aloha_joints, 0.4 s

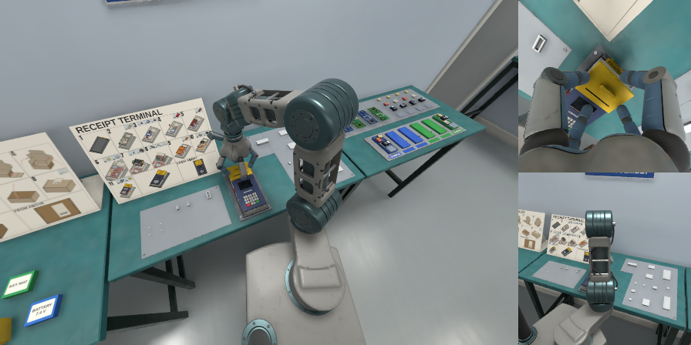R joints 1 -43 6 115 -2 62 114, 458 211 66, -4 -2 -100, 33 -94 0, 74, tips 0 -47 158, 48 0 157, 0 47 158, -46 0 158. Torso joints 476. Base. Camera 13 159 636, 59 -4 -81, -6 -100 0
[0.024, -0.749, 0.099, 2.005, -0.035, 1.079, 1.992, 0.46, 0.000, -0.047, 0.158, 0.048, 0.000, 0.157, 0.000, 0.047, 0.158, -0.046, 0.000, 0.158, 0.476, 0.000, 0.000, 0.000]

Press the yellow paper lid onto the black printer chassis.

[0.019, -0.743, 0.079, 1.981, -0.039, 1.123, 1.994, 0.47, 0.000, -0.047, 0.157, 0.047, 0.000, 0.157, 0.000, 0.048, 0.158, -0.047, 0.000, 0.158, 0.476, 0.000, 0.000, 0.000]
